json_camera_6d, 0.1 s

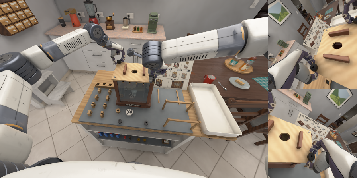R 105 -62 550, 1 65 76, 51 -66 55, 34, tips 15 22 124, 24 71 125, 6 71 125, -10 41 61, -22 40 55. L -99 -183 653, -1 65 76, -78 47 -41, 34, tips 15 -22 124, 24 -71 125, 7 -71 125, -10 -41 61, -22 -40 55. Base. Head 6 50. Camera 691, 0 -65 -76
{"right": {"position": [0.105, -0.062, 0.550], "rotation": [-0.858, -0.388, 0.336, 0.513, -0.655, 0.554], "gripper": 0.034, "thumb": [0.015, 0.022, 0.124], "index": [0.024, 0.071, 0.125], "middle": [0.006, 0.071, 0.125], "ring": [-0.010, 0.041, 0.061], "little": [-0.022, 0.040, 0.055]}, "left": {"position": [-0.099, -0.183, 0.653], "rotation": [0.627, 0.597, -0.501, -0.779, 0.475, -0.409], "gripper": 0.034, "thumb": [0.015, -0.022, 0.124], "index": [0.024, -0.071, 0.125], "middle": [0.007, -0.071, 0.125], "ring": [-0.010, -0.041, 0.061], "little": [-0.022, -0.040, 0.055]}, "base": [0.000, 0.000, 0.000], "head": [0.107, 0.867]}

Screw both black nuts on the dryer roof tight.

{"right": {"position": [0.105, -0.062, 0.551], "rotation": [-0.992, -0.092, 0.085, 0.125, -0.757, 0.641], "gripper": 0.033, "thumb": [0.015, 0.022, 0.124], "index": [0.024, 0.071, 0.125], "middle": [0.006, 0.071, 0.125], "ring": [-0.010, 0.039, 0.063], "little": [-0.021, 0.039, 0.058]}, "left": {"position": [-0.098, -0.183, 0.653], "rotation": [0.889, 0.350, -0.295, -0.458, 0.676, -0.578], "gripper": 0.033, "thumb": [0.015, -0.022, 0.124], "index": [0.024, -0.072, 0.125], "middle": [0.007, -0.072, 0.125], "ring": [-0.010, -0.041, 0.066], "little": [-0.022, -0.039, 0.059]}, "base": [0.000, 0.000, 0.000], "head": [0.108, 0.867]}
